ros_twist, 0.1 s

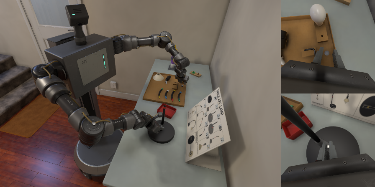R 572 102 42, 32 63 -71, 89 -45 1, 9. L 472 670 46, 2 54 -84, 100 -5 0, 31. Base. Camera 857 -533 863, -46 64 -62, 81 58 0

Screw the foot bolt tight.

right_twist: {linear: {x: 0.001, y: -0.002, z: 0.000}, angular: {x: 0.00, y: 0.01, z: -1.80}}
right_gripper: {position: 0.007}
left_twist: {linear: {x: 0.000, y: 0.000, z: 0.000}, angular: {x: 0.00, y: 0.00, z: 0.00}}
left_gripper: {position: 0.031}
cmd_vel: {linear: {x: 0.001, y: 0.000}, angular: {z: 0.01}}
